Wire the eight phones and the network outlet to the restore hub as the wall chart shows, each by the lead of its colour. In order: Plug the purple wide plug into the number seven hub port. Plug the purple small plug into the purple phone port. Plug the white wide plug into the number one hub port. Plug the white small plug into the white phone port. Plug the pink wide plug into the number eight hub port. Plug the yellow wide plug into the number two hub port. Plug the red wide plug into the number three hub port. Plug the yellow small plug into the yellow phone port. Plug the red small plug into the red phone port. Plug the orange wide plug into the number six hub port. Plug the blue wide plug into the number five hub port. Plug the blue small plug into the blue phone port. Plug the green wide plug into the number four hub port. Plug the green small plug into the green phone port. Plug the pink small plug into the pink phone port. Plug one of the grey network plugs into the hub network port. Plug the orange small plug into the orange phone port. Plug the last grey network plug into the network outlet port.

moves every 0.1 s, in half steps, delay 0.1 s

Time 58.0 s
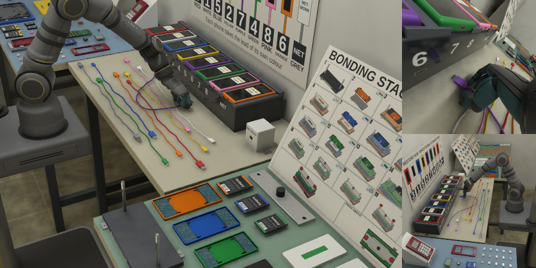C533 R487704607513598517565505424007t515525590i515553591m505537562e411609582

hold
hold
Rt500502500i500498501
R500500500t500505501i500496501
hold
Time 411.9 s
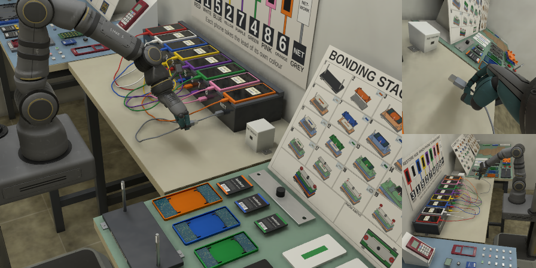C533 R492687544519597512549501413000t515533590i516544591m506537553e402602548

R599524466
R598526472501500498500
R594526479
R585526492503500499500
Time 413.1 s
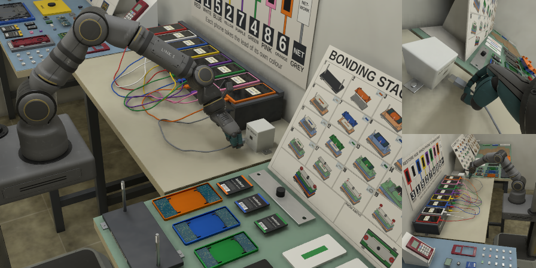C533 R526697539520597513548502413000t515533590i516544591m506537553e432617555

hold
R506496506500502500500
R511494509500504500500
R515494510
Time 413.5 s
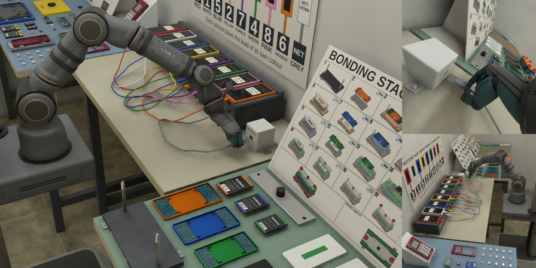C533 R527697540520597513548502412000t515533590i516544591m506537553e432617555

R513498510
R512498507
R510498506
hold
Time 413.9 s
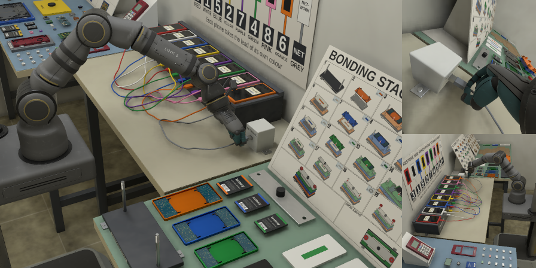C533 R529696541520597513547502412000t515533590i516544591m506537553e433618555

hold
hold
R501500503
R499500502
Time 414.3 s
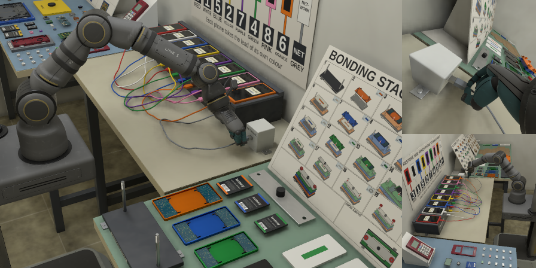C533 R529696541520597513547502412000t514533589i516544591m506537553e433619555

R498500499
hold
R503498499
R504498500
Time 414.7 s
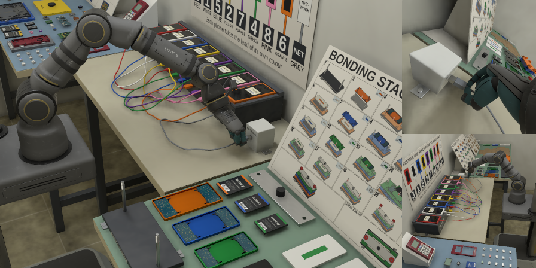C533 R529696541521597513547502412000t515533589i516544591m506537553e433618555

R507498504
R507500504
hold
hold
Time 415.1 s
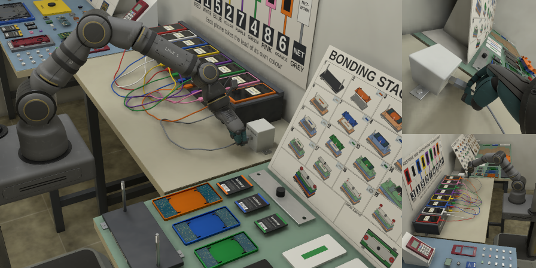C533 R529696541520597513547502412000t514533589i516544591m506537553e433619555

R504500505
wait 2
R499500502500502500500
R494500499
R493500501500506500500
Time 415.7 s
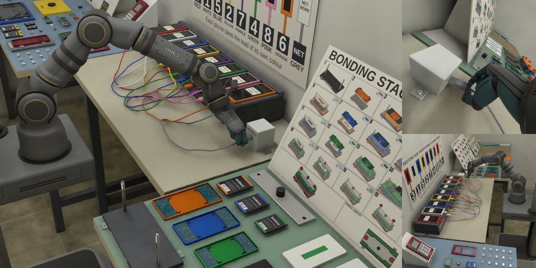C533 R529696541521597513547502412000t514533589i516544591m506537553e434619555

R494500499500510500500
R497498501500512500500
R498498499500512500500
hold
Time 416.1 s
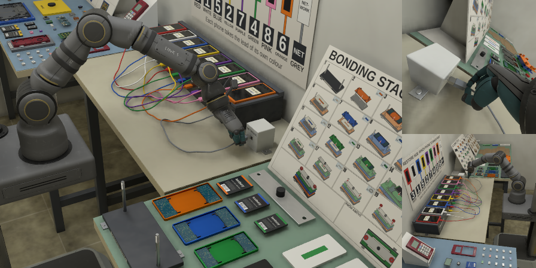C533 R528696541521597512542502409000t514533589i516544591m506537553e433619556

hold
hold
R501500498
R502502497
hold
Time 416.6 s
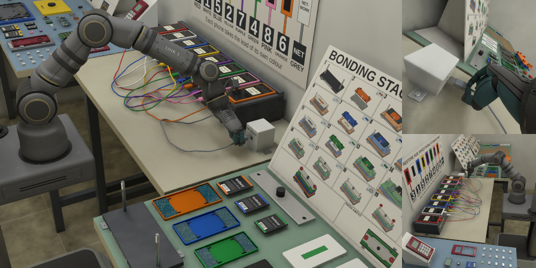C533 R528696541522597511539502408000t514533589i516544591m506537553e433619557

R504500497
R504498500
hold
R505500503
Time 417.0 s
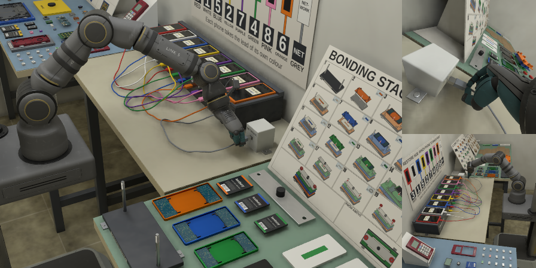C533 R529696540522597511539502408000t514533589i516544591m506537553e434619556

R505500503
R507500504
hold
R504500505
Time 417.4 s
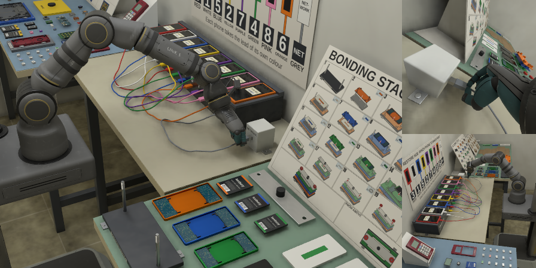C533 R529696541522597511539502408000t513533589i516544591m506537553e434620557

R504500505
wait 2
R503500506
R502500508
R501500510
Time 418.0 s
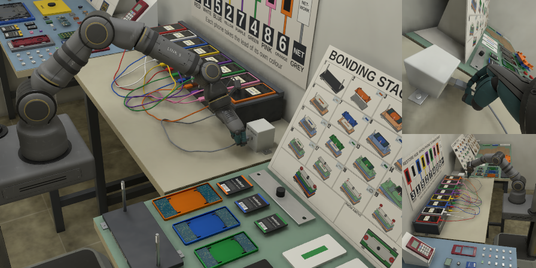C533 R530696541522597511539502408000t513533589i516544591m506537553e435620557

R500500512
R502500513
R505500512
R508500511
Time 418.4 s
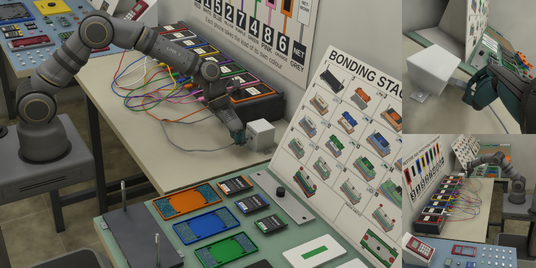C533 R529696542522597511539502408000t513533589i516544591m506537553e434620557

R508500511500500500500
hold
hold
R509500509
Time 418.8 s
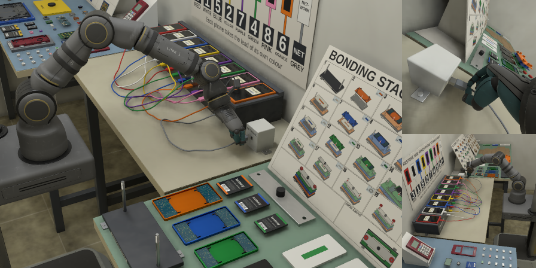C533 R529696542522597511539502408000t513533589i516544591m506537553e434620557

hold
hold
R502500505
R497502501
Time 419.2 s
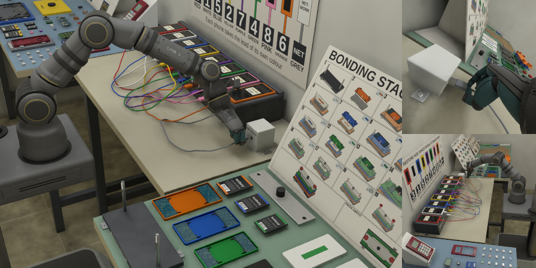C533 R529696542522597511538502408000t513534589i516544591m506537553e435620557

R494500499500504500500
R493500496500510500500
R493498496500516500500
R497500496499516502500
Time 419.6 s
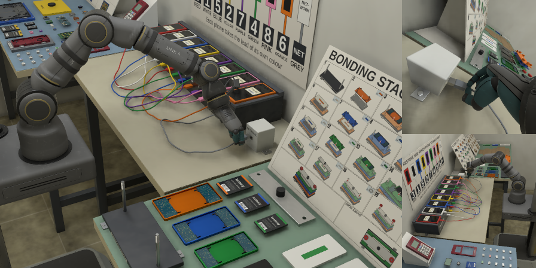C533 R528696542522597511537502407000t513533589i516544591m506537553e434619558

R501500498499512502500
Rt504517489i503484489
Rt504514492i503487492
Rt503511494i502489494m500500501
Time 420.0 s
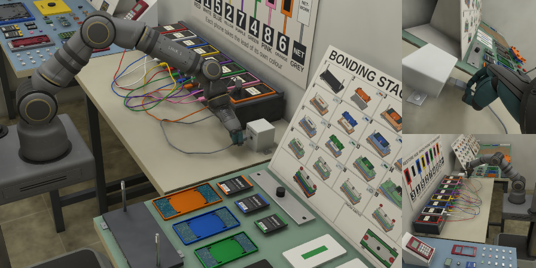C533 R528696541522597509530502405000t513533590i516543591m506537553e435621558

Rt503509495i501491495m500500502
Rt503507497i501494497m500500503
Rt502504498i500496498m500499503
hold
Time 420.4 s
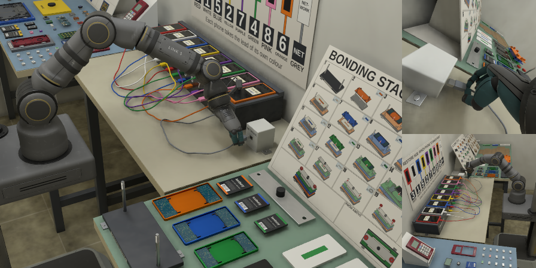C533 R528696541522597509530502404000t513532590i517543591m506537555e435621558

Rm500500503
hold
R498500499500502500500t503506497i501495497
R499500497500506500500t503507497i501494497
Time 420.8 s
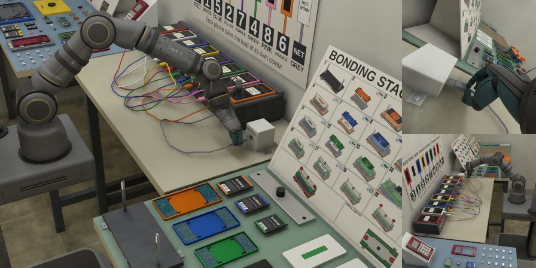C533 R528696541522597509530502404000t513532591i516544592m506537558e435621558

R499500497501510503500i501494496
R502498497500514504500t503508496i502493496m499500500
R501498498500514504500
R501500498t503509496i501492495m500500499
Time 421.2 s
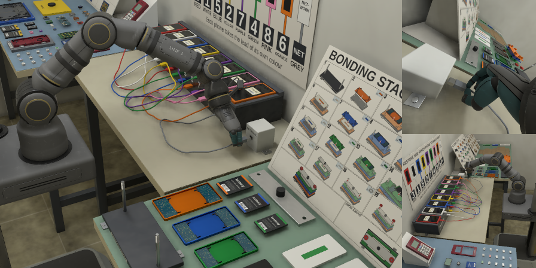C533 R528696541522597508525502403000t513532591i516543592m506537559e436622559

hold
hold
Rt503506497i499495497
R500500500t503504498i499496497
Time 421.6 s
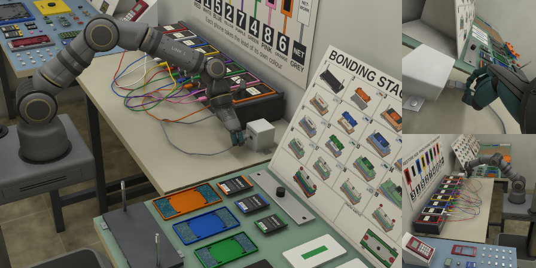C533 R528696540521598507521502402000t513533591i518543592m506537558e437623559

R491508495
R479518488m500500501
R472526484t503506498i501494497
R472528484
